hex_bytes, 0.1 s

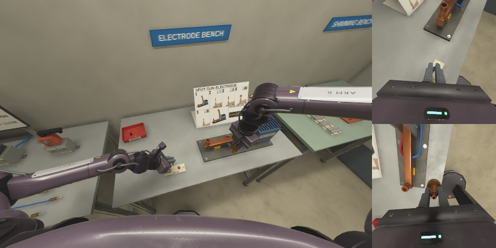R 238 513 298, 1 100 1, 46 0 -89, 19. L -73 629 277, 52 76 39, 60 -1 -80, 6. Base. Head 2 50. Camera 764, 0 77 64, 100 0 0

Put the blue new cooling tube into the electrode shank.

800800800800800800FE2918810860800800800FFF800800800800800
